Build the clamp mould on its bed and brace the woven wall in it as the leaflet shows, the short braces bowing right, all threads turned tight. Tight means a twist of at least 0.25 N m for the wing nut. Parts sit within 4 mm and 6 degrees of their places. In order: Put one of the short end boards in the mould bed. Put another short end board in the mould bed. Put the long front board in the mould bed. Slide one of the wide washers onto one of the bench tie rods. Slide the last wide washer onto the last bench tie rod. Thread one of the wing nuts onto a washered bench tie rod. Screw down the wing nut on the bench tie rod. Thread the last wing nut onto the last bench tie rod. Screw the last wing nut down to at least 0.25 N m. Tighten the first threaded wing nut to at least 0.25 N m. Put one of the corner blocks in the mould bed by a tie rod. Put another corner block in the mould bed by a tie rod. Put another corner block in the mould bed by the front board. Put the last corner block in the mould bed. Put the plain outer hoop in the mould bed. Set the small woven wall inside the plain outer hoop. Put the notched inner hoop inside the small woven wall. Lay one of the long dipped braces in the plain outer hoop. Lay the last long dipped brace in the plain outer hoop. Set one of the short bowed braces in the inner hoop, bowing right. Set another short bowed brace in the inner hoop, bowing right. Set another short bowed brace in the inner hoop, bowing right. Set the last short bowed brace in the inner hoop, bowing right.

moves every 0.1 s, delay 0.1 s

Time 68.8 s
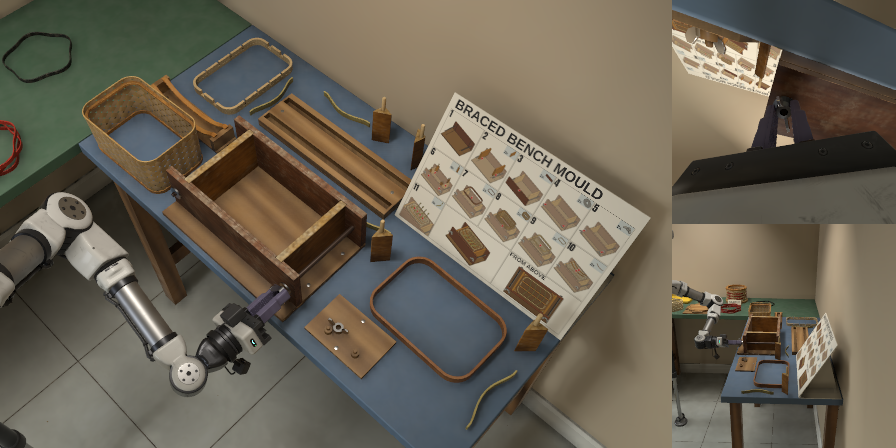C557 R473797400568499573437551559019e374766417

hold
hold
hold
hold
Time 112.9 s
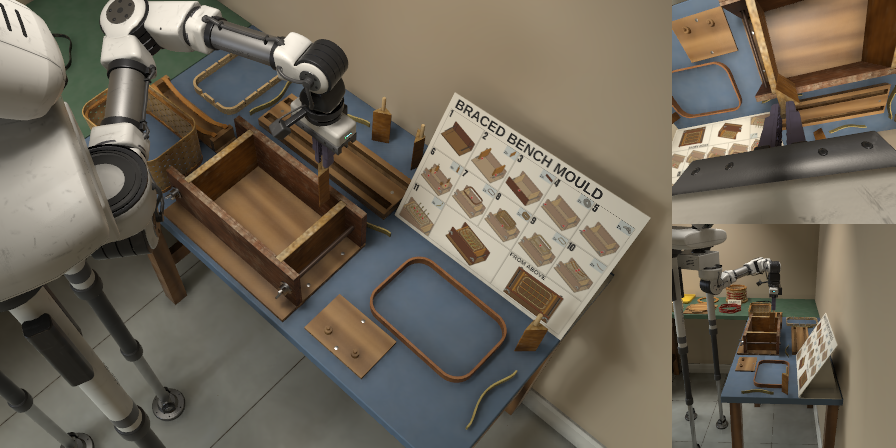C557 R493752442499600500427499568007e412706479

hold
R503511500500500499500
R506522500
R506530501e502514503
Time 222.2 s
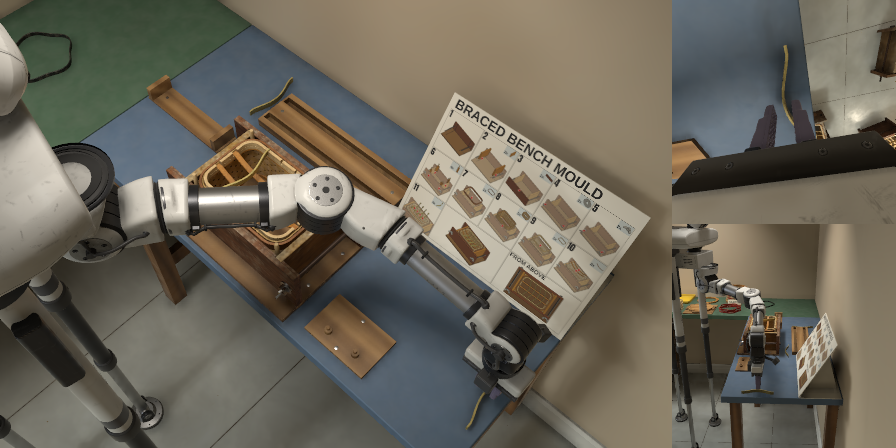C557 R567808357500600501572501431022e494730405

R499513499
R500507500
hold
R500500500
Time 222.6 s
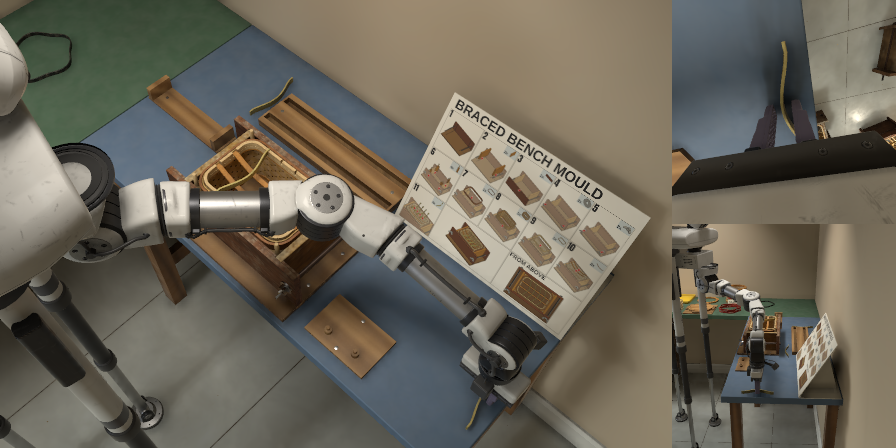C557 R567814356500600500571500430022e494733404

R499500500500500500478
R500500500
hold
hold
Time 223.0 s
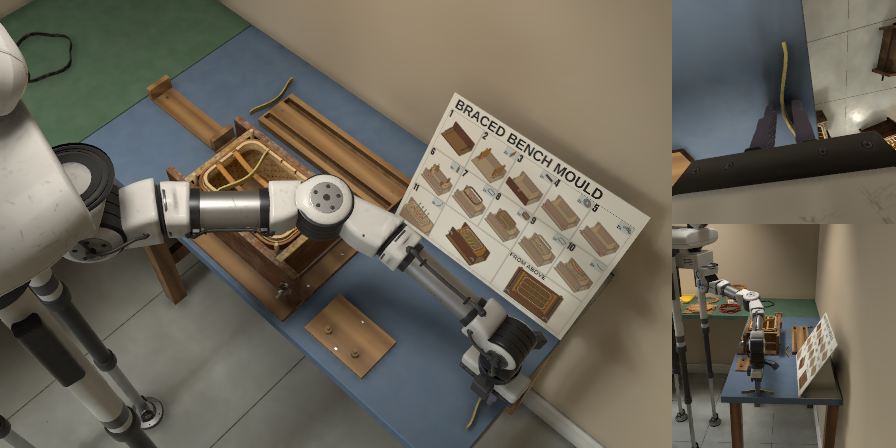C557 R567814356500600500571500430022e494733404

hold
hold
hold
hold
R500490500e501490501
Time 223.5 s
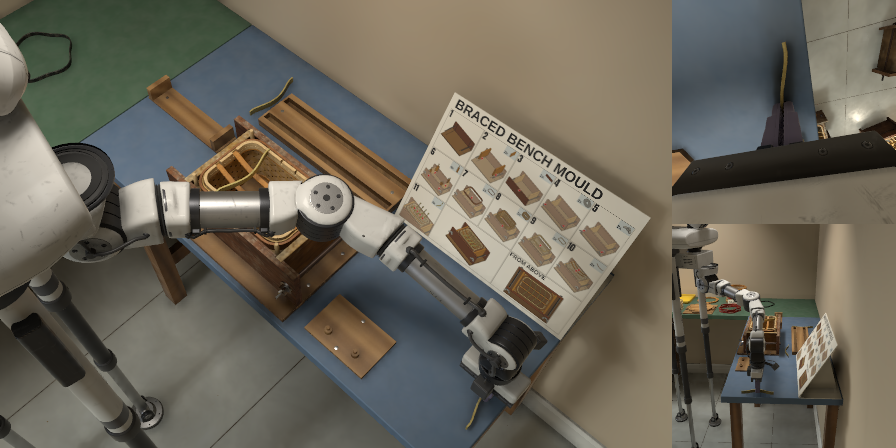C557 R567814356500600500571500430003e494733404

R500477500
R500464501500504500500
R498456501500510500500
R497446503500518500500
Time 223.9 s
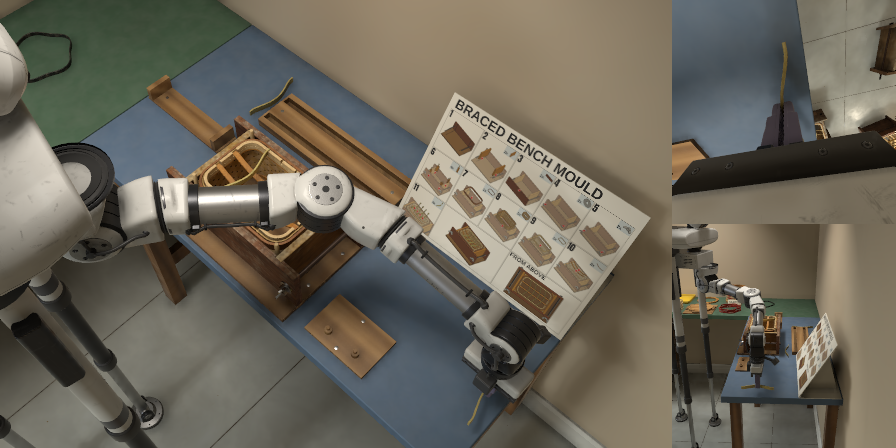C557 R567805356500600500570500429003e494728406

R494441506500525500500e497468515
R487441512500531500500e494464522
R480446519500535500500e489468532
R470461528500538501500e483475543
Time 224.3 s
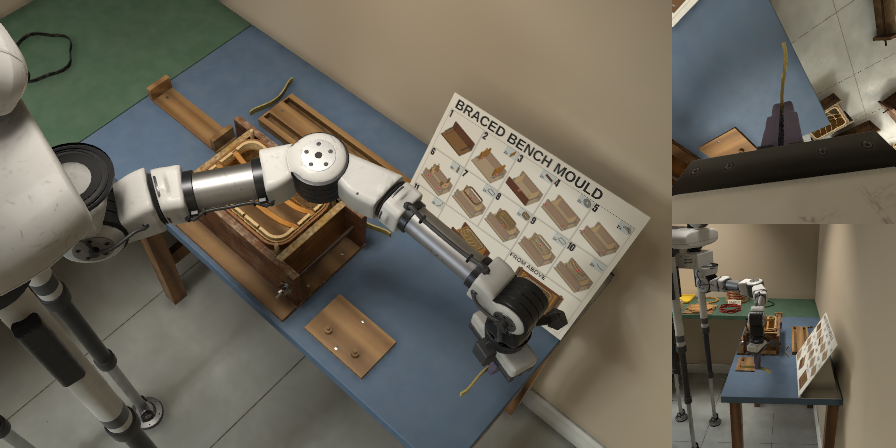C557 R564782359501600500542500409003e492715413

R461476535500540501500
R456490540501542501500
R455497542501543501500e469498555
R455501541500543501500e467500551
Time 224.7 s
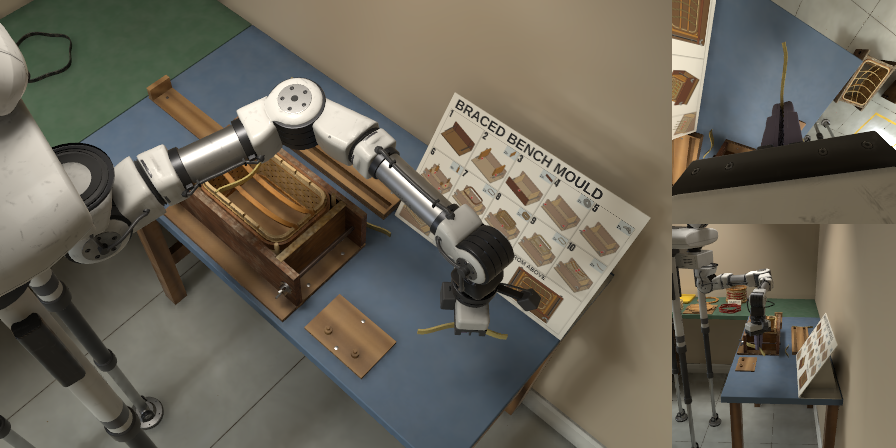C557 R549770372501600500486501401003e483707434

R456501540500543501500e464499547
R457501539500544501500e463503543
R457501539500544501500e460505541
R457502539500543501500e456503539
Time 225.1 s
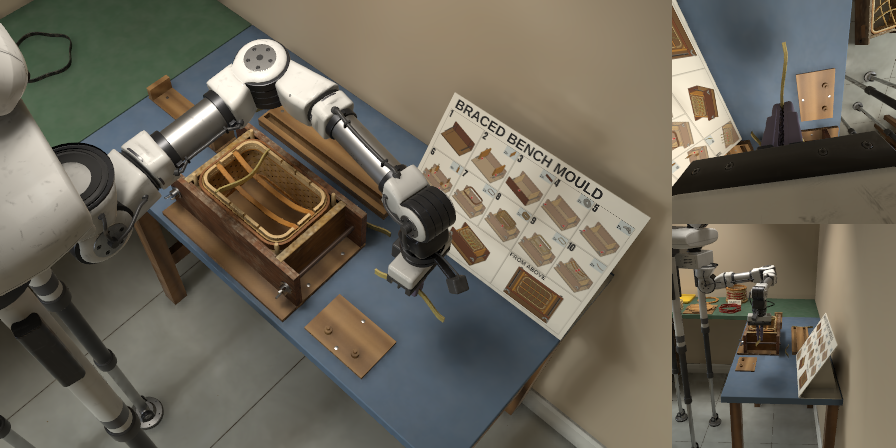C557 R530769389501600501430501429003e468707454

R456502540500543500500e453505536
R455501541500544500500e449507534
R454501542500543501500e445507531
R454500542500541501500e442508527
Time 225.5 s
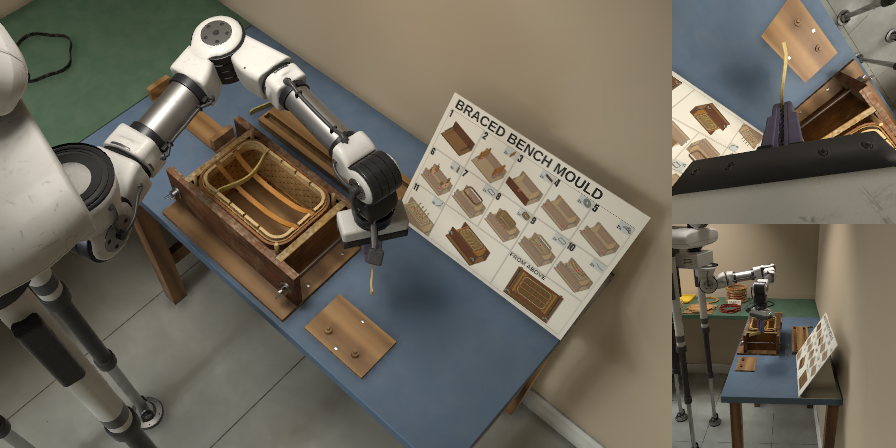C557 R509770407501600500400501492003e442710473

R453500542500539501500e437509524
R453501542500536500500e435510518
R454503541500533500500e433511513
R459509538500528501500e438512508
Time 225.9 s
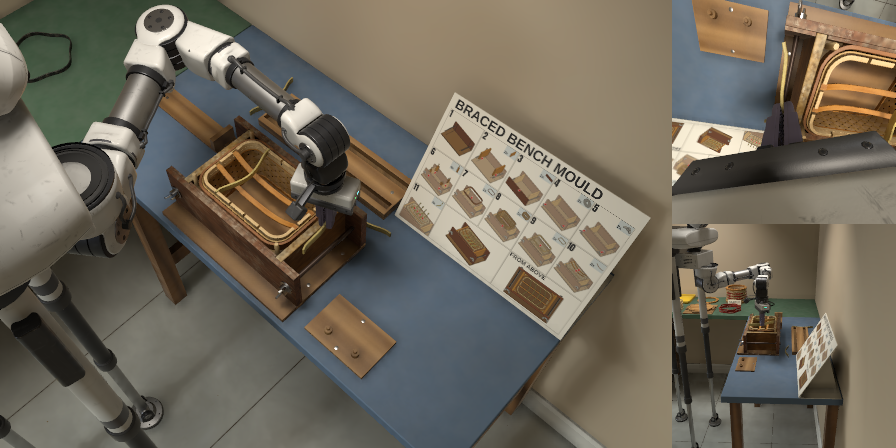C557 R492770423500600500408500540003e421713479

R466514531500522501500e449512503
R479519519500513500500
R491520508500506500500
R498513502
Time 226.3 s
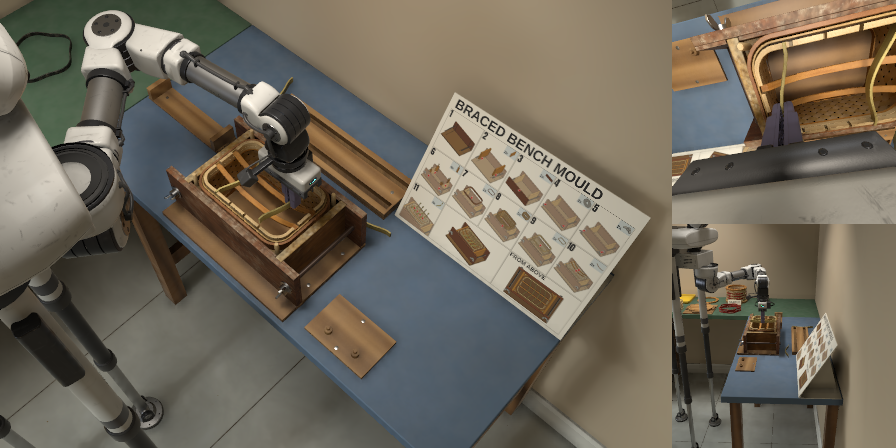C557 R477776436500600500426500567003e399719481

hold
hold
hold
R500501500
R500503500501500500500
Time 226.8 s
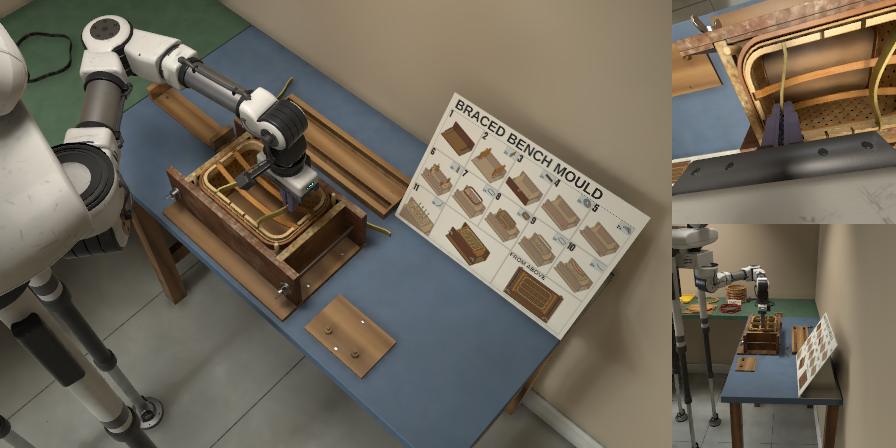C557 R477778436500600500427500568003e399720481

R500504500
R500504500
R500505500
R500505500
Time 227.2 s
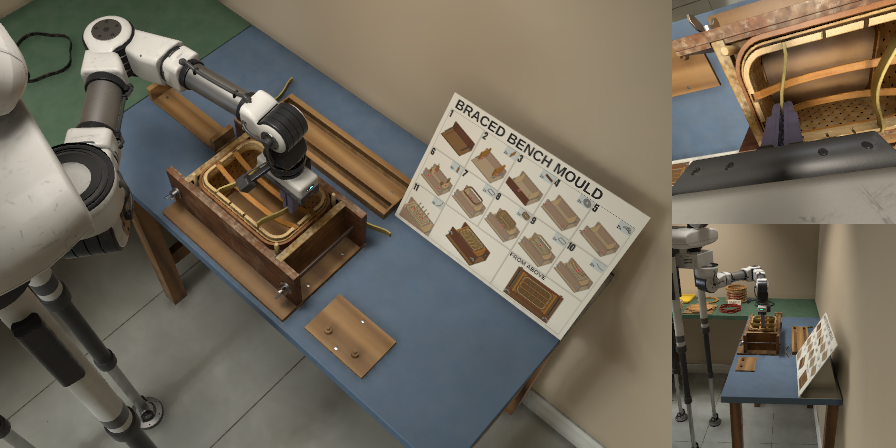C557 R477780436500600501427499568003e399720481

R500505500
R500505500
R500504500
hold
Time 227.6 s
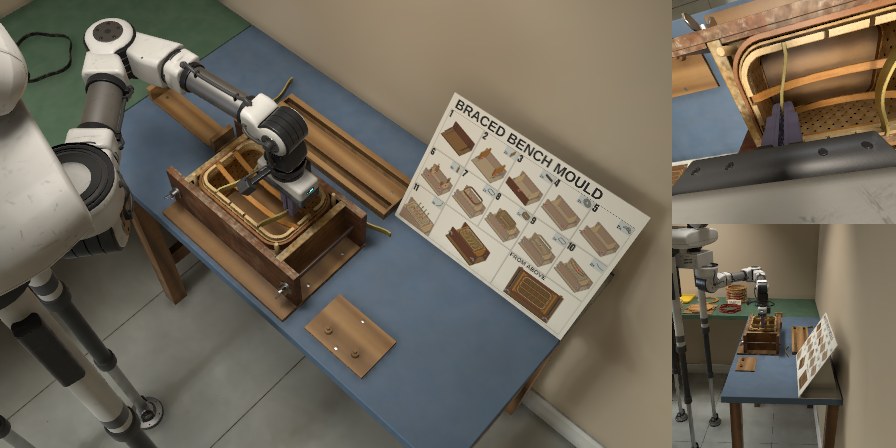C557 R477782436500600501427500568003e399722481

hold
hold
R500500500500500500515
hold
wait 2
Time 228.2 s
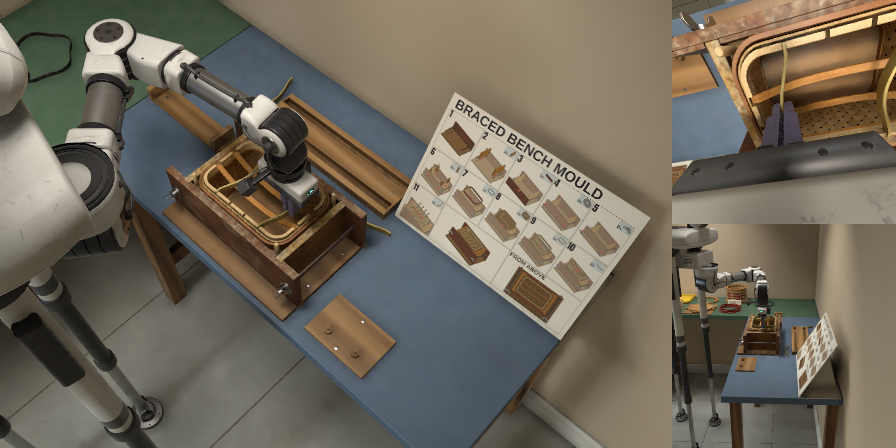C557 R477783436500600501427499568004e399722481

hold
hold
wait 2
R500490500
R501480501500499500497
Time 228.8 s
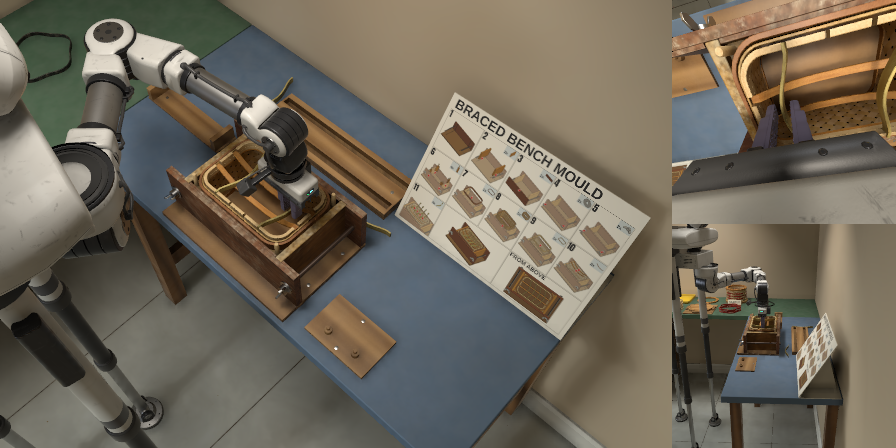C557 R476782436500600501427499568018e399722481

R507475504501492501500
R516477509502484503500e518481500
R527484513502475504500e531481498
R534492516502467505500e537486497
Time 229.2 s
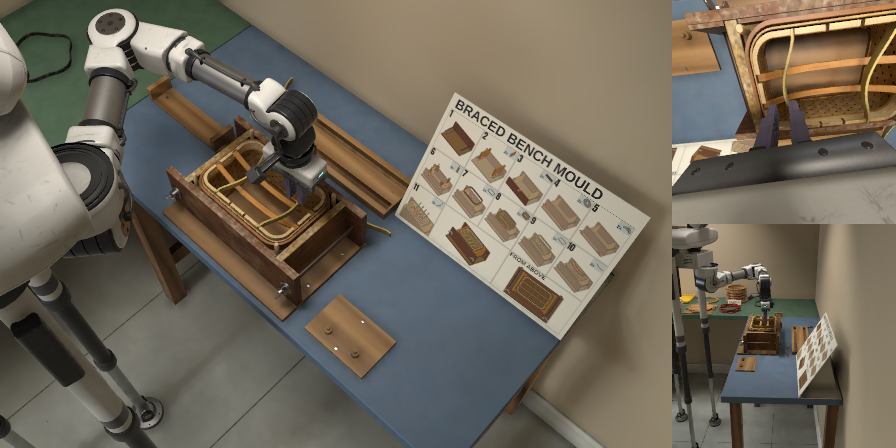C557 R481772439497600502417496556015e403716481

R534497517502462506500e537489496
R533499517502460507500e536492495
R532502515501459507500e535497494
R531506513500459507500e531501494
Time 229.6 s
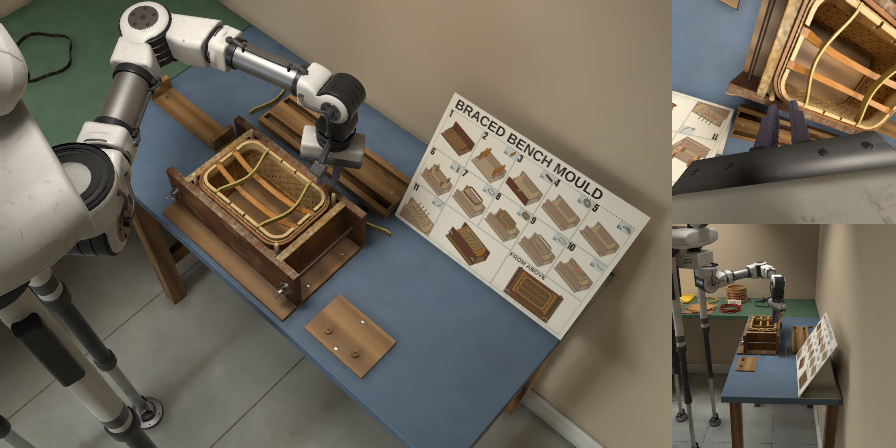C557 R495771446487599500401487503015e418711480

R530514513499459507500e529507494
R528522511498459507500e524514495
R521536507497462506500e516521497
R513546504497468504500e509528499
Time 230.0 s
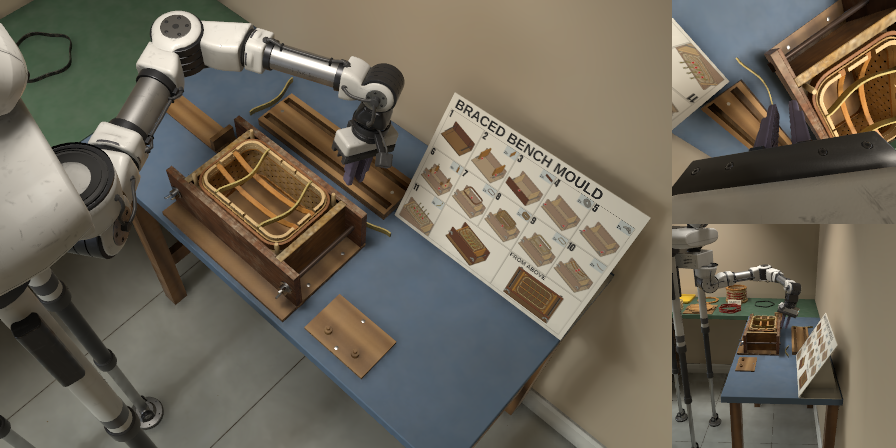C557 R507778451480597487418476448015e431714477

R506553502498481502500
R502553501e502528499
R500544500e503522498
R500530500e501513499
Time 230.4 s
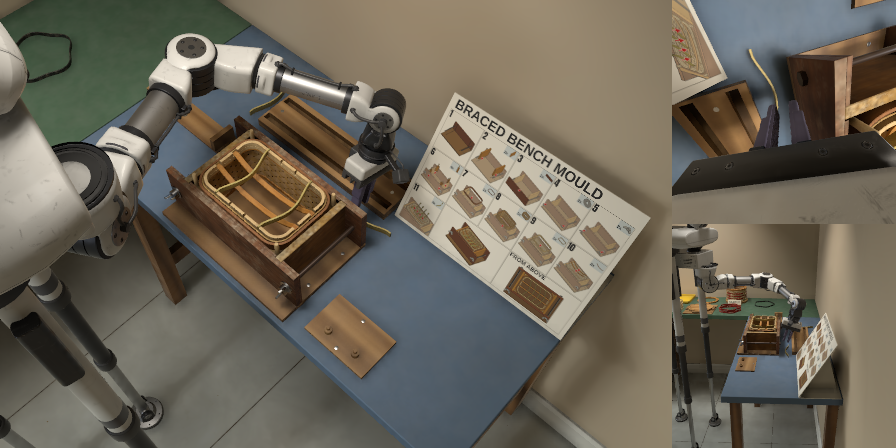C557 R510800451480596480433472431015e433726477

R500515500e501508499
R500505500e499503500
R500499500
hold
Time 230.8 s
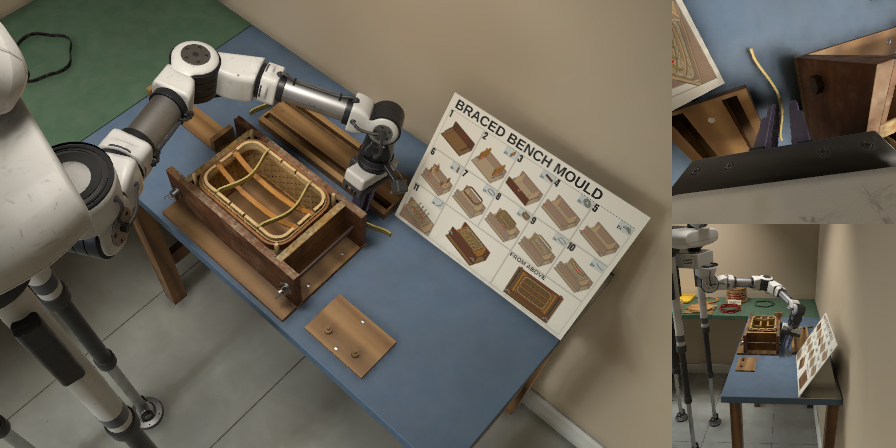C557 R510806451481596480433473431015e434730476

hold
hold
R501508499
R501516499
R501518499
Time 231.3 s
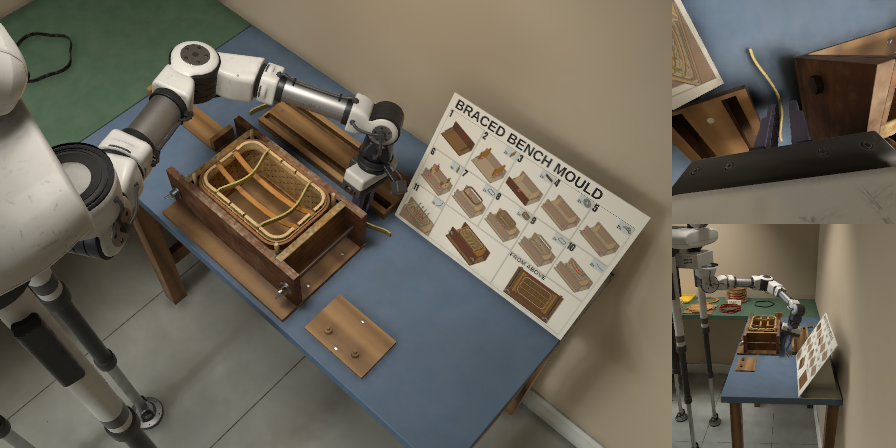C557 R510807451481596481433473431015e434731476

R500513500
R500508500
hold
hold
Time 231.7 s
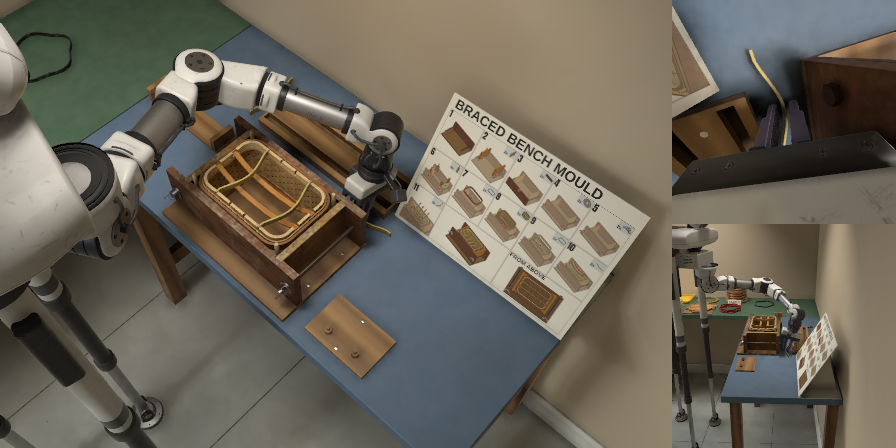C557 R510813451481596480433473431015e435734476

R500499500500500500485
hold
hold
hold
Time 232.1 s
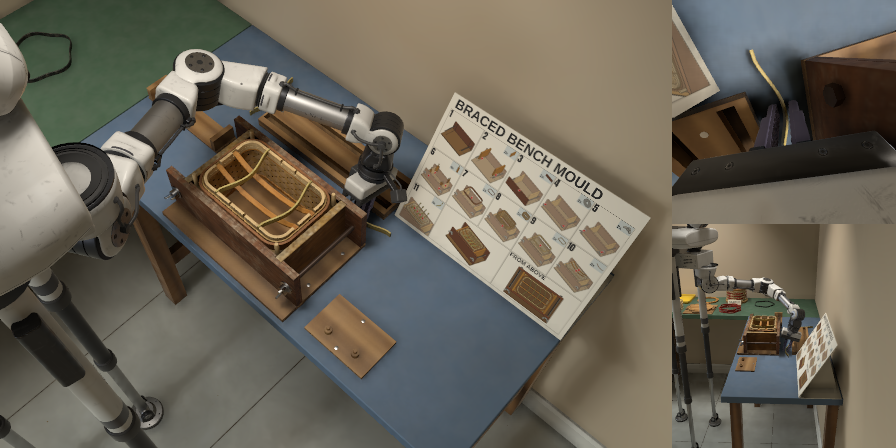C557 R510813451481596480433473431008e435734476

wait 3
R500503500500500500500
hold
hold
R500492500
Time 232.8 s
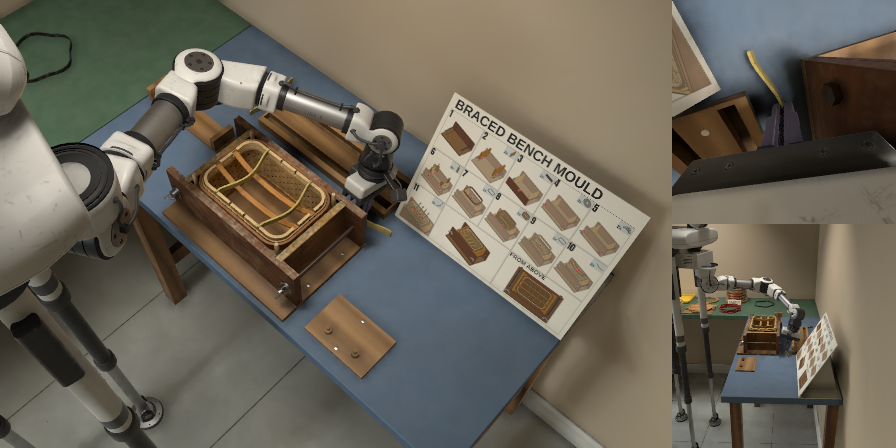C557 R510812451481596481433473431003e435734476

R500480500e499487502
R500465500500497500500e497479503
R499455499501493499500e492475504
R498447499502484498500e485473507
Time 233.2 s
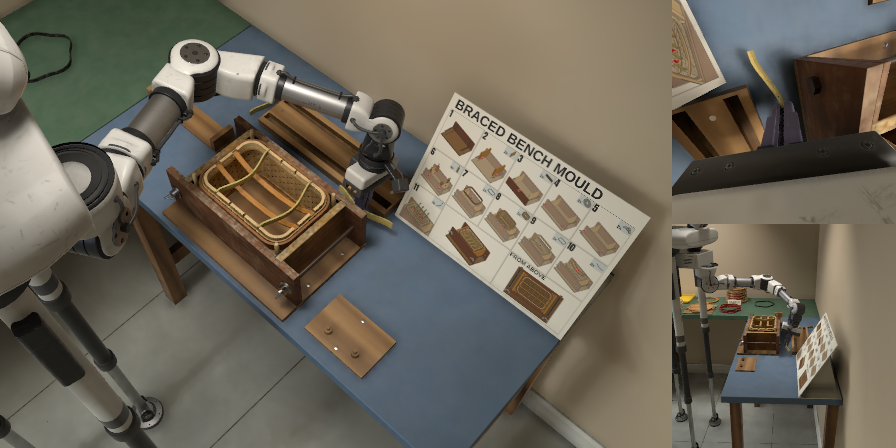C557 R510802451482596480435473429003e434729476

R497442499503474498500e480467506
R493440498505466498500
R488441497506461497500
R477449495507459498500e462460502
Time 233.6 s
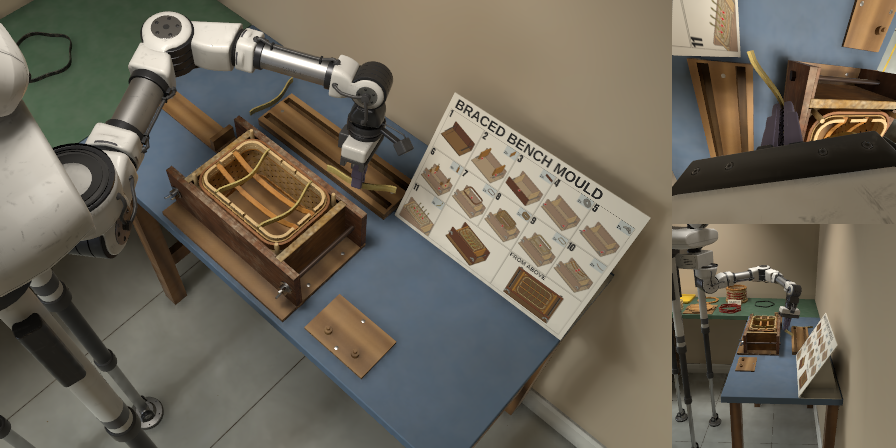C557 R508777450493598482467481407003e426716479

R466459494506458500500e457460499
R455475492506457501500e451464496
R447490490506457502500e449468492
R442502489506460503500e450486494
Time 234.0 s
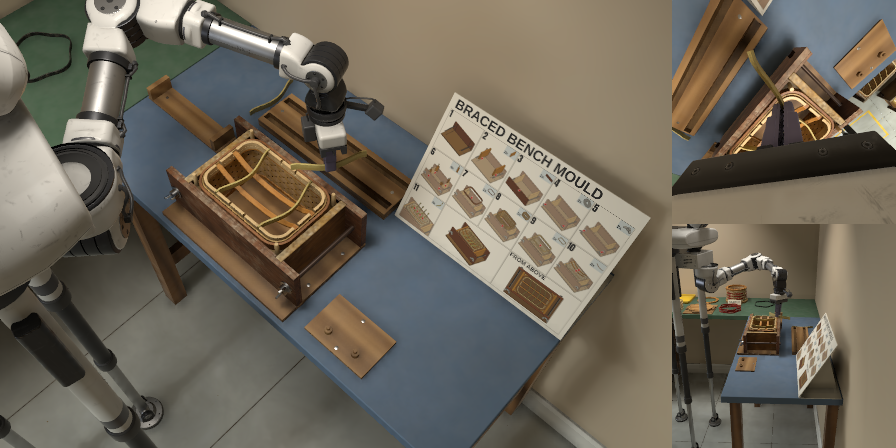C557 R489763447503600493535492407003e402696477

R443509489505464504500e454497495
R454522491504471503500e467503496
R469532494503479503500e482504499
R485533497501488502500e495508502
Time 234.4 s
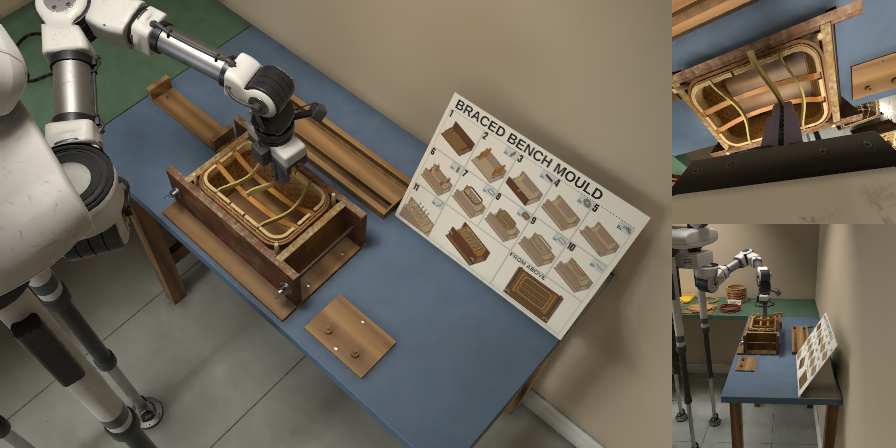C557 R471769443501600500569499427003e389695476

R495526499e502509503
R499514500
R500504500
hold
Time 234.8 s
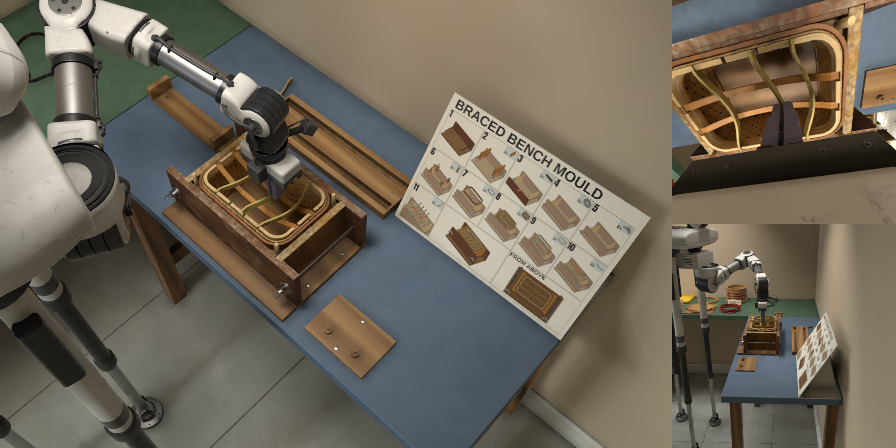C557 R469778442500600501574500432003e388698476

hold
R500501500500501500500
R501504500499502500500
R501505500
R501505500
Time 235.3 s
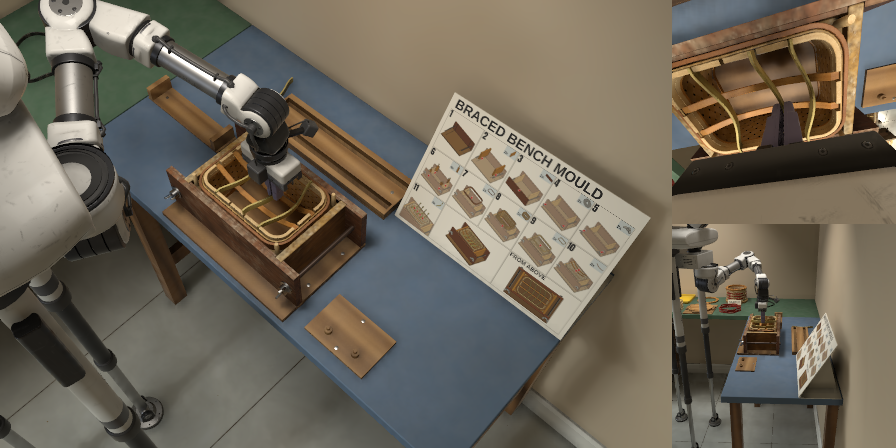C557 R469779442500600500572500431003e388699477

R500505500
R499505500
R500505500
R500505500
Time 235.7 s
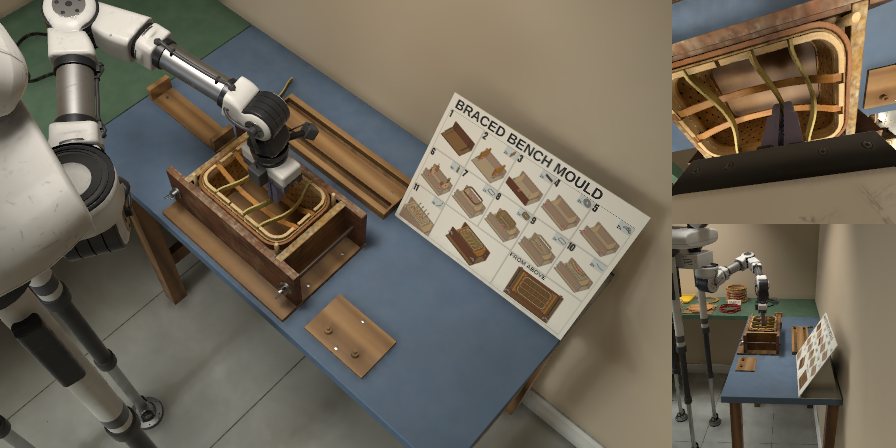C557 R469781442500600500572500431003e388701477

R500504500
hold
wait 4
R500500500500501500515
hold
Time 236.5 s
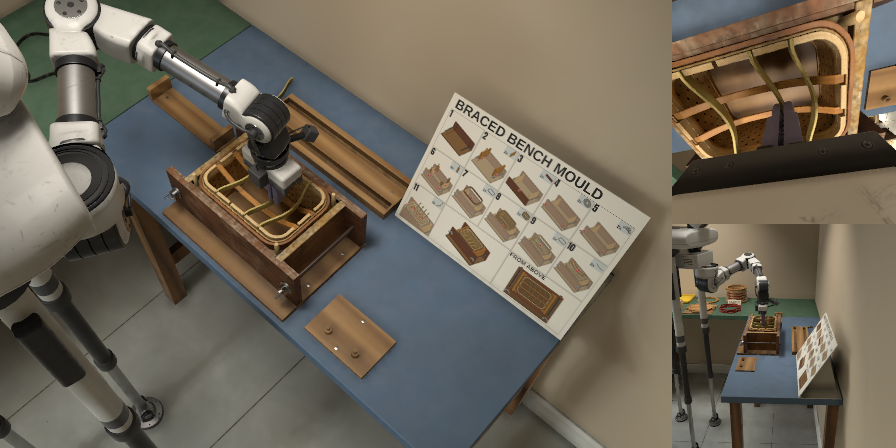C557 R469782442500600500572500431003e389701477

hold
hold
hold
hold
